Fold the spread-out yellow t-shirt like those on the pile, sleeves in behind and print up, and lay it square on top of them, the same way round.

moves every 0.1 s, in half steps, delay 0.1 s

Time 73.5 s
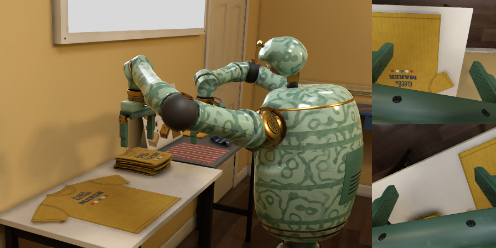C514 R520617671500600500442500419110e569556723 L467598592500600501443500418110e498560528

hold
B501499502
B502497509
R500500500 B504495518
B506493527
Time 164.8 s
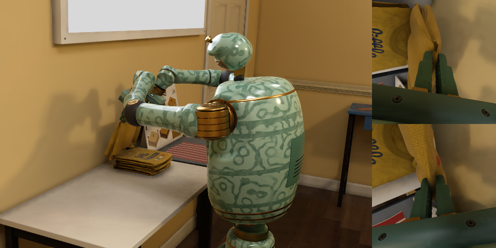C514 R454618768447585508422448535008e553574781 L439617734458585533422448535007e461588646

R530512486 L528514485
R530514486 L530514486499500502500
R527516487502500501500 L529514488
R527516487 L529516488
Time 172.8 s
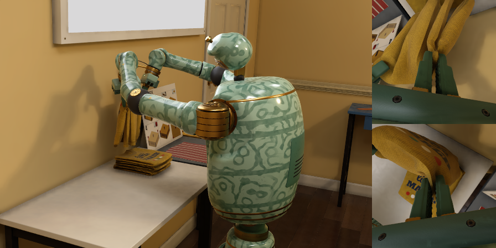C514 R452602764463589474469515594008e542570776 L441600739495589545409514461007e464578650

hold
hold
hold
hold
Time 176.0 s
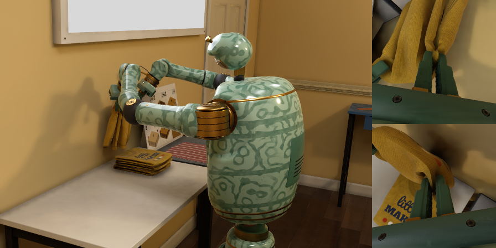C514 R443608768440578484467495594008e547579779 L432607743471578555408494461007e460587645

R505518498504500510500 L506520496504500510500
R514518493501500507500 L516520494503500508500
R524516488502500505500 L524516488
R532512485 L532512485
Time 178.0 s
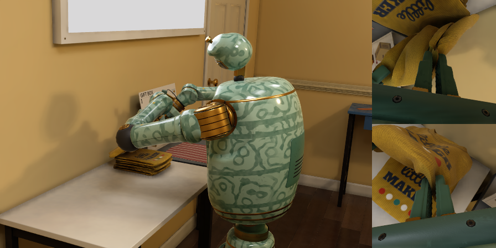C514 R470629756430571490465478591008e577589785 L459628730461571558409478466007e457607632

R517518496517490501500 L514516488489510511500
R514514497518488499500 L513514490486512512500
R512512496518488499500 L510512491486512514500
R512512498518488499500e500492500 L509512493486512512500
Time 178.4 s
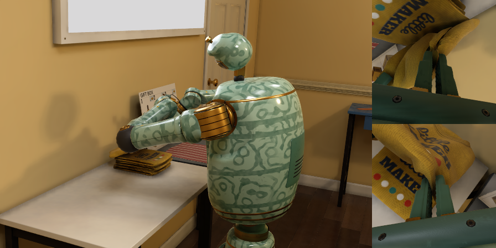C514 R474633755431572493458468585008e579590785 L462632728459572556409467475007e457607632

R511512500519488497500 L508510492486512512500
R511510500519488497500 L508510492485512511500
R510510498519488497500 L508510492485512511500
R512510498519488497500 L508510492486512512500
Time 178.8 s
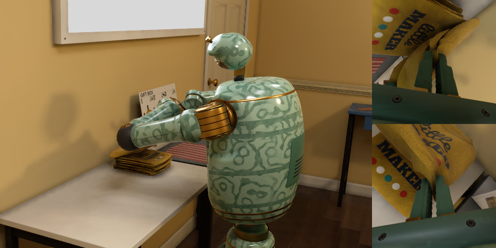C514 R476636755433574497450457575008e579589785 L463635727457574552411457487007e457606633

R512512498517488496500 L508510492487512510500
R509510499516488498500 L508510492485512509500
R509510499516490498500 L508512492485512509500
R512512498517490496500 L509512493487510510500
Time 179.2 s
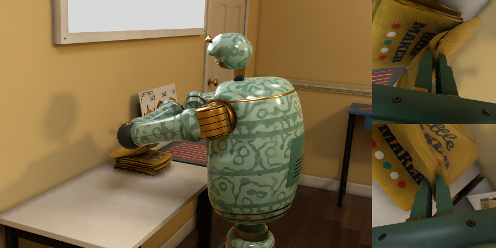C514 R478639755435576501442449564008e579589785 L465637725456576548414449501007e457605634

R512512496515490495500 L510512491488510508500
R512512496514490497500 L510512491488510508500
R512514496514490497500 L510514491488508508500
R514514497512492496500 L511514494489508506500
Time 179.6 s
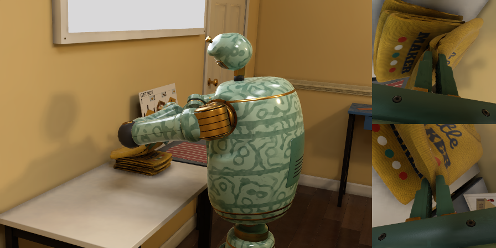C514 R481642755437577505436444553008e579589785 L467640724454577544418444513007e458604635

R512514496510492498500 L509514493489508506500
R512514496510494498500 L510512491491508507500
R512514496512494496500 L512512492491508505500
R512514496510494496500 L512514492491506505500
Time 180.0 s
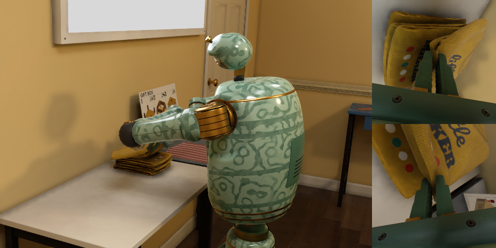C514 R484645754438578507432442544008e579590785 L469644722453578541422441522007e459604637

R512514496508494497500 L509514493491506505500
R512514496507494499500 L509514493492506503500
R512512496507494499500 L511514494494504504500
R510510496507496499500 L511510494494504504500
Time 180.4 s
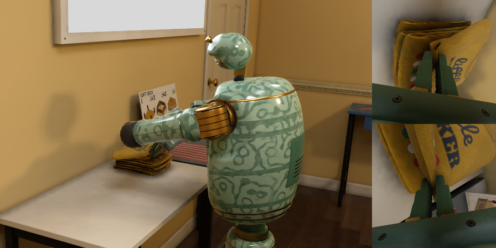C514 R486649754439579510428440536008e579590785 L471647721452579538425440530007e459605638

R505506498 L506506496
R503502499
hold
hold
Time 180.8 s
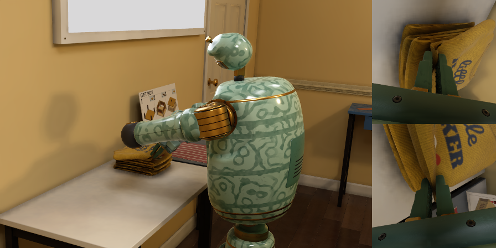C514 R487650753440579511427440533008e580591785 L472649720451579537427440533007e460606638

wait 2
R495490502501500498500 L495488502501500498500
R490480504499500497500 L490478504
R485474505496500498500 L487474505502498496500
R485472505494502498500 L486474507502498494500
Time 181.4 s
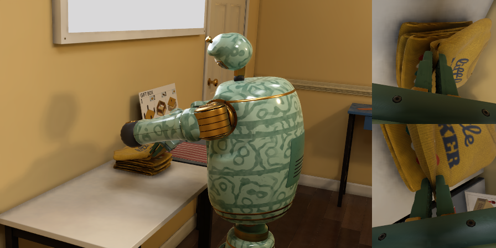C514 R486648754441580511427441534008e579590785 L471647720452579537426440532007e460604638

R484472506494502498500 L484474508502498494500
R484472506493504497500 L484472508503496493500
R482470506493504497500 L483470510503496493500
R482470508493504497500 L483468510503496493500
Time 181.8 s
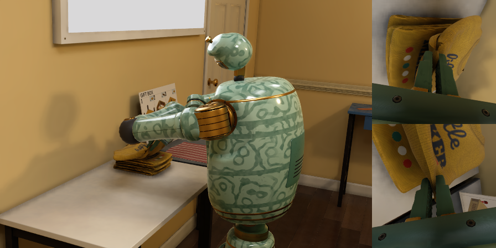C514 R483642755442581508427444538008e577588785 L468641722455581537423444529007e458601638

R480468507491506496500 L481468509504494491500
R480468507489506495500 L481468509505494489500
R480468507489506495500 L480468511505492489500
R479470509487508495500e485482500 L480470511505492487500
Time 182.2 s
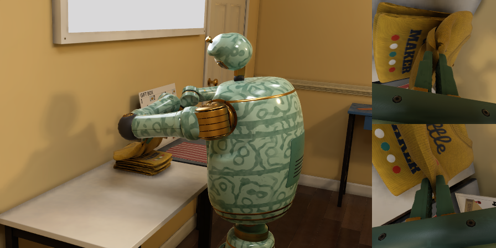C514 R478635757445583505427449545008e573585785 L464634725460583538418449525007e457598638

R479470509484510496500 L482472512506492485500
R480472507484510496500 L482470512508490486500
R480472507485510494500 L482470512508488486500
R480472507485512494500 L482472512506488485500
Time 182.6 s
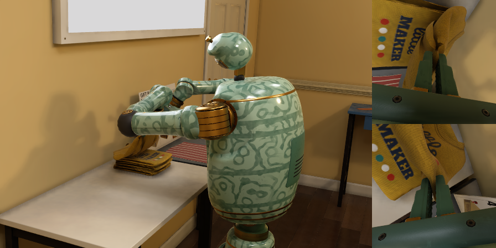C514 R473629759448585499429457555008e569582785 L459628728466586539411457517007e457595638

R480472507483512493500 L482472512507488483500
R481472505483512493500 L482472512507486483500
R481472505483514493500 L482472512507486483500
R480472507483514493500 L485472511507486483500
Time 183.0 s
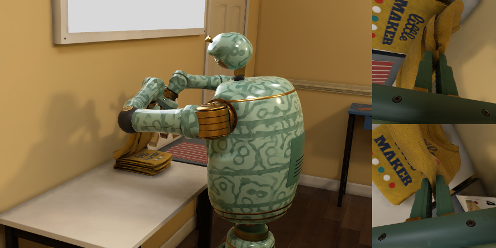C514 R469623760452588492432469567008e564580784 L455622730473588540405468506007e457592639

R482472508483514493500 L485472511507486483500
R482472506483514493500 L485472511507486483500
R483472504485514494500 L485472511507486483500
R483474504485516494500 L485472511507484483500
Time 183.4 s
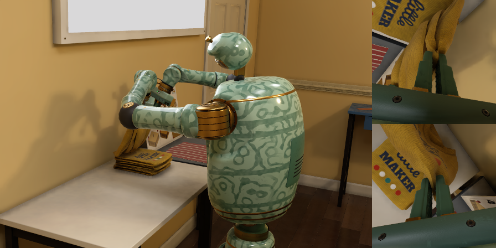C514 R465618762456589487438480576008e558578783 L452616733480589542402479496007e458589641

R483476504484516491500 L487474510504484484500
R485474505484516491500 L487474510504486484500
R485474505486514492500 L487476510506486485500
R485476505486514492500 L490478509504484484500
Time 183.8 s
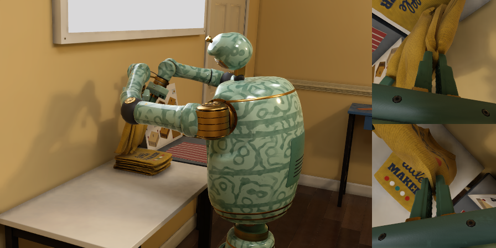C514 R461612763459589481446493584007e553576781 L448611735486589543402492484007e459585643

R488480504486514492500 L490476509504484484500
R488480502488514493500 L490478509504486484500
R488480502488514493500 L491480507504486486500
R488480502488514493500 L491480507504486486500
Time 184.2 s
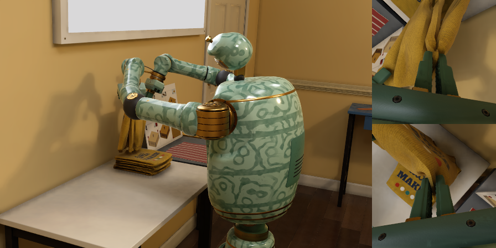C514 R457607764462589475457507590007e548574779 L445606738493589545404507471007e461581646

R490482502490514494500 L491482507503488488500
R490484502490512494500 L493482506503488488500
R492484503490510494500 L494482504503488488500
R493486501492510494500 L494486504502490490500
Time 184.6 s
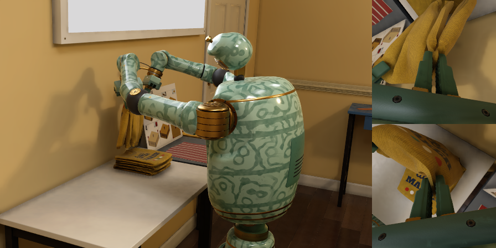C514 R455603765464589471467518593007e544572777 L443602740498589546409517462007e463578649

hold
hold
R501498498
hold
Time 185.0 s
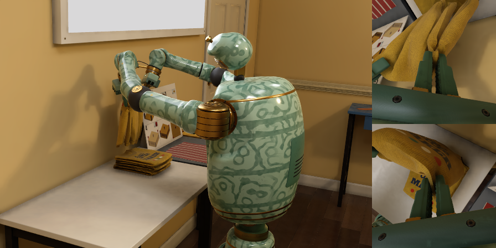C514 R454602765465589469472522593007e542571776 L443600740500589546412521459007e464576650

hold
hold
L500498500
R496500500502500505500 L495500502503500503500
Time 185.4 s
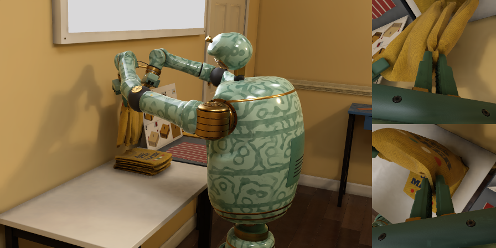C514 R454602765465589469472522593007e542571776 L442600740500589546411521459007e464576650

R490502504504500510500 L490502504505500509500
R487506505506502511500 L488504504505500513500
R487506505505502513500 L489506506505500513500
R487506505505500515500 L489508506505500513500
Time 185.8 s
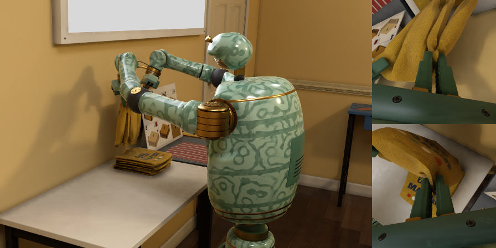C514 R451603766460587472471517594007e543572777 L440601741494587549410517459007e463577649

R488508508506500516500 L487508505506498516500
R489508506506500516500 L487508505506498516500
R488510504506500516500 L488510504508500516500
R490510502508500518500 L492514503508502516500
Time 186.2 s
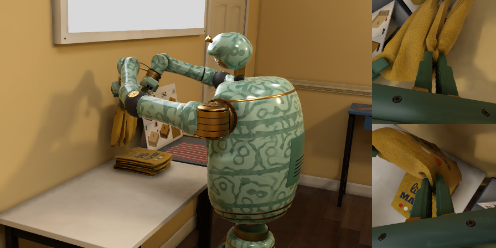C514 R448605768451584476470510595007e545576778 L437603743484584552409509459007e462581647

R493514501508500518500 L493514501508500516500
R495514502508500518500 L495516502508500518500
R495516502508500518500 L497516503508500518500
R499520502506500516500 L500522500506500516500
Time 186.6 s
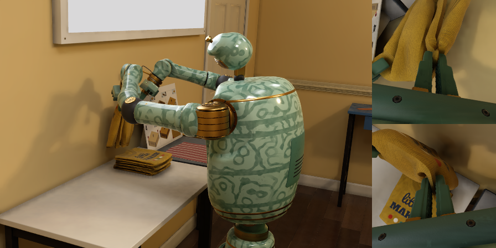C514 R446608768440578481469500595007e550581780 L435606743474578558409499460007e459586643

R503522497505500513500 L503524497505500513500
R516522492502502510500 L516522492505500509500e489516480
R529518488502500505500 L528516485e489512480
R537516485501500503500 L535516484
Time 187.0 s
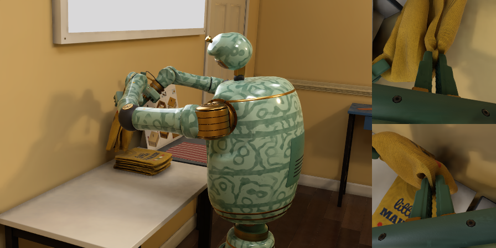C514 R447613768432572484470493595007e555586782 L436611743466572561409492459007e457591639

R535516484 L535516484499500502500
R535518484 L535518484
R536516482501500503500 L535518484501500503500
R536518482 L536520482
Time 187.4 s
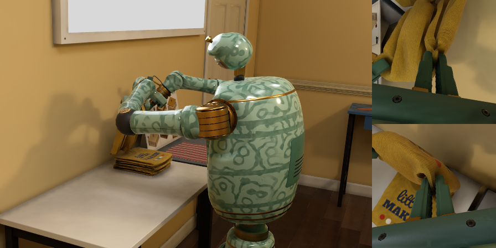C514 R455617765432571484470492595007e563587784 L444615740466571561409491459007e456594636

R536520482 L537520483
R535524484502498501500 L535522484499502502500
R532524485504498502500 L533524483498502504500
R531526487506496502500 L530526484498502506500
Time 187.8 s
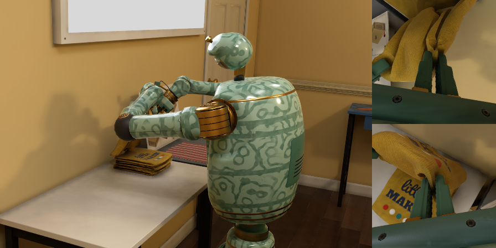C514 R463622761430570485470490595007e571589785 L451620736465570562409490460007e455598633

R530526486507496503500 L528526485497504507500
R529526488510494502500 L528526485496506509500
R526526489510494502500 L526526485494506510500
R524524490513492501500 L523524486492508510500
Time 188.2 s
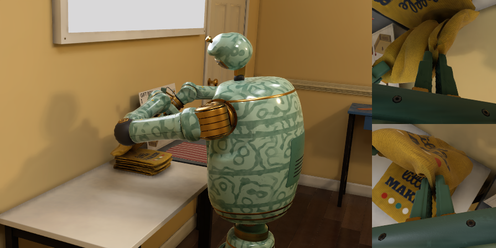C514 R469628758430570487467484593007e577591785 L458626733463570561409484463007e455602631

R520522493517490501500 L520522489489510511500
R517518496519488501500 L514518488486512514500
R516516498520488499500 L511516489485512515500
R514514497520488498500 L511514489485512515500
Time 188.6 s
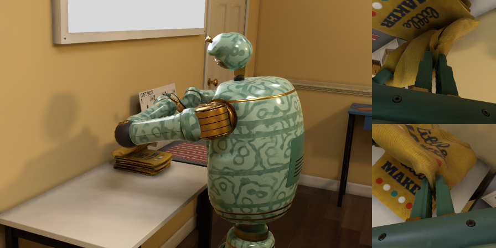C514 R473632757430571490461475589007e580591785 L462631730461571559408475470007e456603631

R512512496522486498500e497490501 L510512491483514515500
R510512498522486498500e499492502 L508512490484514513500
R511512500520488498500 L508512490484514513500
R512512498520488498500 L508510490484514513500
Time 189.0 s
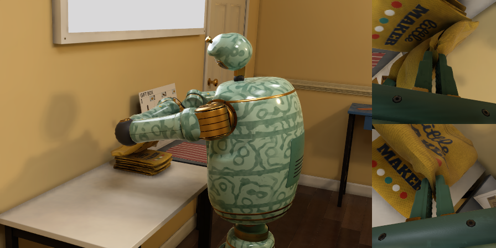C514 R476636756432573495451460578007e581590785 L464634728458573554410460484007e456602633

R512510498521488496500 L508512492484512513500
R510512498519488495500 L506512492484512513500e501486509
R510512498519488497500 L506512490485512511500
R512512496519488497500 L510512491485512509500
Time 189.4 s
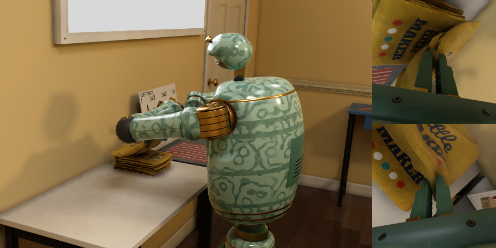C514 R478639756434575500443451566007e580590785 L465637726456575549413450499007e456599635

R514512497517488496500 L512514492485510509500
R512514496515490495500 L510512491485510509500
R512516496515490495500 L511514489485510509500
R513516495514490497500 L511516489488510508500
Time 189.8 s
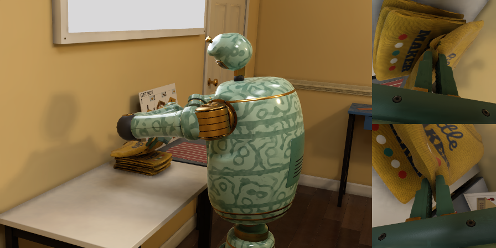C514 R481642756436577504436445554007e580590785 L467640724454577544418444512007e457598636

R515514495514492497500 L512514492488508508500
R514514497512492496500 L512514492489508506500
R512516496512492496500 L510514491491508507500
R512516496510494496500 L511516489491508505500
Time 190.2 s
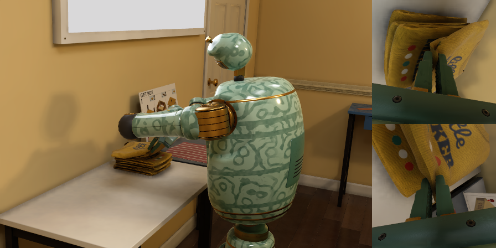C514 R484645755438578507431441543007e580591785 L470644723453578541422441523007e458598638

R513514495510494498500 L512516492491506505500
R513514495510494498500 L512514492491506505500
R512514496508496497500 L511512494492504503500
L506508496
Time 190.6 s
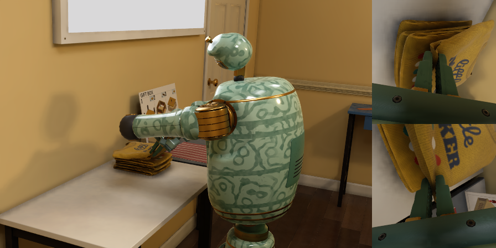C514 R487649754440579511428440535007e580592785 L472647721451579538426440531007e459599639

R503502499
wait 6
R501498498
hold
hold
hold
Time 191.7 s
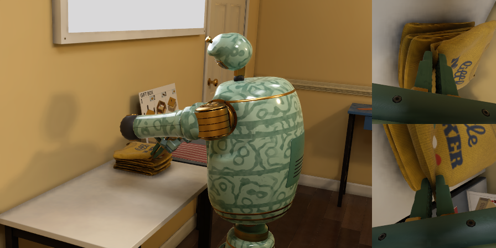C514 R487650753440579511427440533007e580592784 L473649720451579537427440532007e459599640

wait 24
R497496501500498500510 L498496499500502500510
R497496503500498500519 L496494500500502500519
R495494502 L495494502
L497494503
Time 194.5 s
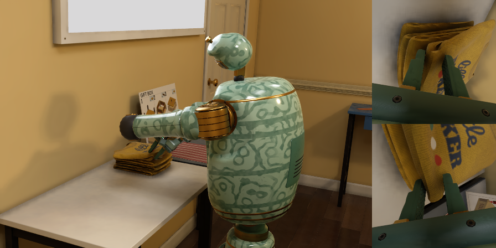C514 R487650754440579511427440533026e580592785 L472648721452579537427440533026e459599639

R501492498499500497500 L502492501499500497500
R506490496497500492500 L508490497496500494500
R511488494495500487500 L511488494495500487500
R516484494492500482504 L516486494492500482504
